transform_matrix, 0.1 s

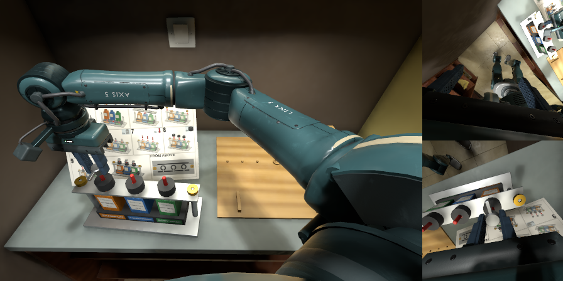R 504 -5 193, 1 0 -100, 66 75 0, 26. L 331 253 542, 0 0 -100, 0 -100 0, 110. Base. Head -35 41. Camera 98 -48 549, 61 -43 -66, -58 -82 0
right matrix: -0.747 0.665 0.008 0.504 0.665 0.747 -0.004 -0.005 -0.009 0.003 -1.000 0.193; gripper: 0.026
left matrix: 1.000 0.001 0.000 0.331 0.001 -1.000 0.000 0.253 0.000 0.000 -1.000 0.542; gripper: 0.110
base: 0.000 0.000 0.000
head: -0.614 0.721

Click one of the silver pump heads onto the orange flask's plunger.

right matrix: -0.747 0.665 0.008 0.504 0.665 0.747 -0.004 -0.005 -0.009 0.002 -1.000 0.191; gripper: 0.017
head: -0.611 0.720
